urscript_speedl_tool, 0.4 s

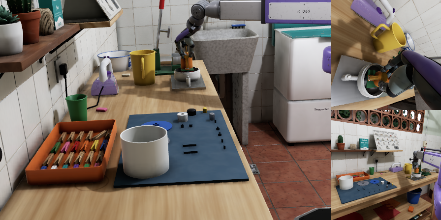R 75 369 1860, 20 96 19, -86 7 51, 17, tips 14 31 122, 24 64 123, 6 62 122, -8 29 70, -16 30 61. Base. Camera 513, -2 32 95, 100 6 0

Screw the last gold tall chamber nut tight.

speedl(in_tool([0.003, -0.001, 0.003, -0.16, -0.05, -0.61]), a=5)
rq_move(202)
set_thumb([-0.002, -0.014, 0.003])
set_index([0.002, 0.010, 0.000])
set_middle([0.000, 0.010, 0.001])
set_ring([0.000, 0.000, 0.000])
set_little([0.000, 0.000, 0.000])
set_base([0.000, 0.000, 0.000])
